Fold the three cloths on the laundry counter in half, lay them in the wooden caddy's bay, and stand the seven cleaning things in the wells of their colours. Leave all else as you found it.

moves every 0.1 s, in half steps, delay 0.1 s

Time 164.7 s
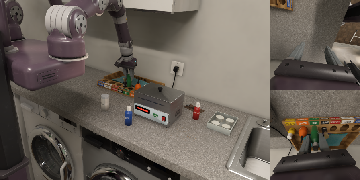C524 R500621565512596526409500542029e476512507 L399586575500600500443500418071e385475533

R510514515501502498500
R506514506
R502510501
R501506498
hold
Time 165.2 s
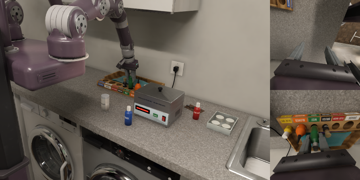C524 R502624567513596526410501543029e477517508 L399586575500600500443500418071e385474533

R501500498
hold
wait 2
R499500497
R499502497
R499504497
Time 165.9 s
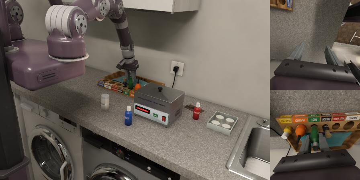C524 R502625567513596526410501543029e477518508 L399586575500600500443500418071e385475533

R500504496
R500506496
R500506496
R499508497
R501508498
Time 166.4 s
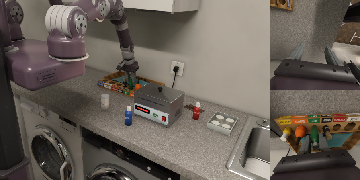C524 R502627567513596526410501543029e477520508 L399586575500600500443500418071e385475533

R501508498
R499506497
R499508497
R499508497
R499506497
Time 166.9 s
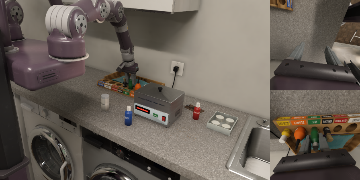C524 R502630567513596526410501543029e477523509 L399586575500600500443500418071e385475533

R499506497
R499508497
R501508498
R501508498
R500506496
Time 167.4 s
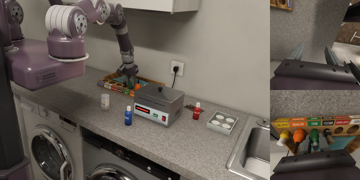C524 R502632567513596526410501543029e477525509 L399586575500600500443500418071e385475533

R500504496
hold
hold
hold
R499500497500500500507
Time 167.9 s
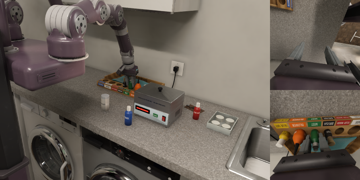C524 R502633567513596526410501543029e477526509 L398586575500600500443500418071e385475533

hold
hold
hold
R499496497
R499492497
R500486496
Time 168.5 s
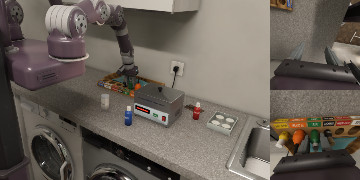C524 R502633567513596526410501543036e477525509 L399586575500600500443500418071e385475533

R500476496
R499468495
R498462492
R495456488
R493452484
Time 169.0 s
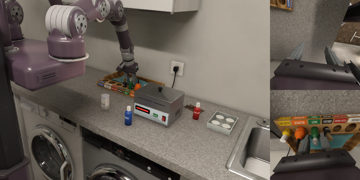C524 R501626566513596526410501543036e477517508 L399586575500600500443500418071e385475533

R492452477500500500508
R503456467
R517462454502502501508
R537470440502504501500
R552476430503506499504
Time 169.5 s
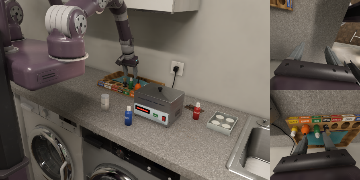C524 R502615558513595527410500544052e479503503 L398586575500600500443500418071e385475533

R561482434503510499500
R563488439503512499500
R564494445501514498500
R567494448502514497500
R567496451502516497500
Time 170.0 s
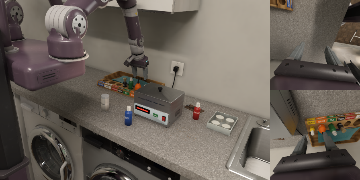C524 R518612542517594528415500552056e489498495 L399586575500600500443500418071e385475533

R572496451504516498500
R573498450503516499500
R573496450504516498500
R571498449502516497500
R570498450502514497500
